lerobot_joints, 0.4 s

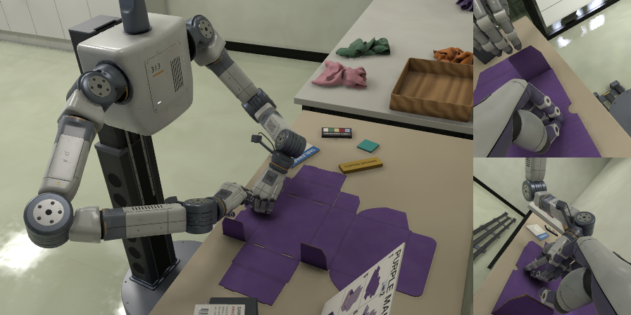R joints 41 61 -69 111 127 -42 -81, 387 -109 108, -1 47 -88, -3 88 47, 25, tips 15 27 124, 21 67 125, 4 67 125, -12 68 122, -28 69 109. L joints 26 23 -46 98 70 -80 -39, 384 11 15, -25 -2 -97, 0 100 -2, 0, tips 15 -42 119, 24 -50 125, 3 -44 120, -11 -43 116, -28 -53 109. Torso joints 720. Base. Camera 946 -924 964, -45 68 -57, 86 51 -7
{"right_j1.pos": 41.4, "right_j2.pos": 61.3, "right_j3.pos": -68.9, "right_j4.pos": 111.4, "right_j5.pos": 127.5, "right_j6.pos": -42.1, "right_j7.pos": -81.2, "right_grip.pos": 26, "right_thumb_x.pos": 14.8, "right_thumb_y.pos": 26.6, "right_thumb_z.pos": 124.4, "right_index_x.pos": 20.9, "right_index_y.pos": 66.8, "right_index_z.pos": 125.5, "right_middle_x.pos": 4.0, "right_middle_y.pos": 66.8, "right_middle_z.pos": 125.4, "right_ring_x.pos": -12.4, "right_ring_y.pos": 67.6, "right_ring_z.pos": 121.7, "right_little_x.pos": -27.6, "right_little_y.pos": 69.2, "right_little_z.pos": 109.0, "left_j1.pos": 26.1, "left_j2.pos": 22.6, "left_j3.pos": -46.4, "left_j4.pos": 97.6, "left_j5.pos": 70.3, "left_j6.pos": -79.8, "left_j7.pos": -39.1, "left_grip.pos": 0, "left_thumb_x.pos": 15.4, "left_thumb_y.pos": -42.0, "left_thumb_z.pos": 119.4, "left_index_x.pos": 23.9, "left_index_y.pos": -49.9, "left_index_z.pos": 125.2, "left_middle_x.pos": 3.5, "left_middle_y.pos": -44.4, "left_middle_z.pos": 120.4, "left_ring_x.pos": -11.0, "left_ring_y.pos": -42.5, "left_ring_z.pos": 116.3, "left_little_x.pos": -27.5, "left_little_y.pos": -52.9, "left_little_z.pos": 109.1, "t1.pos": 719.8, "forward.pos": 0.0, "left.pos": 0.0, "turn_left.pos": 0.0}

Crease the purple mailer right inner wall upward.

{"right_j1.pos": 41.9, "right_j2.pos": 63.1, "right_j3.pos": -67.6, "right_j4.pos": 109.3, "right_j5.pos": 128.5, "right_j6.pos": -45.7, "right_j7.pos": -82.1, "right_grip.pos": 26, "right_thumb_x.pos": 14.6, "right_thumb_y.pos": 26.5, "right_thumb_z.pos": 124.3, "right_index_x.pos": 20.8, "right_index_y.pos": 66.7, "right_index_z.pos": 125.7, "right_middle_x.pos": 4.1, "right_middle_y.pos": 66.6, "right_middle_z.pos": 125.6, "right_ring_x.pos": -12.4, "right_ring_y.pos": 67.8, "right_ring_z.pos": 121.7, "right_little_x.pos": -27.5, "right_little_y.pos": 69.1, "right_little_z.pos": 108.9, "left_j1.pos": 26.9, "left_j2.pos": 22.9, "left_j3.pos": -46.1, "left_j4.pos": 98.2, "left_j5.pos": 71.0, "left_j6.pos": -81.5, "left_j7.pos": -37.7, "left_grip.pos": 0, "left_thumb_x.pos": 16.1, "left_thumb_y.pos": -41.3, "left_thumb_z.pos": 120.0, "left_index_x.pos": 22.9, "left_index_y.pos": -49.9, "left_index_z.pos": 125.3, "left_middle_x.pos": -0.4, "left_middle_y.pos": -55.4, "left_middle_z.pos": 127.4, "left_ring_x.pos": -12.5, "left_ring_y.pos": -51.2, "left_ring_z.pos": 121.8, "left_little_x.pos": -27.2, "left_little_y.pos": -53.0, "left_little_z.pos": 109.1, "t1.pos": 718.6, "forward.pos": 0.0, "left.pos": 0.1, "turn_left.pos": 0.0}
